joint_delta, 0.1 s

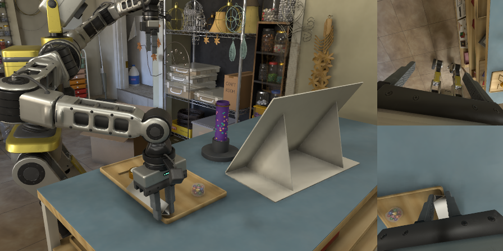R joints 109 107 -116 89 -93 78 -130, 265 -609 26, 7 3 -100, -92 -38 -8, 25. L joints 127 40 -98 98 -60 102 -121, 404 168 313, 0 0 -100, 0 -100 0, 110. Torso joints 377. Base. Camera 119 -1213 441, 30 90 -32, 95 -31 2

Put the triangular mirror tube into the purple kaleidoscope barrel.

R512508528517485533510475 B500500500
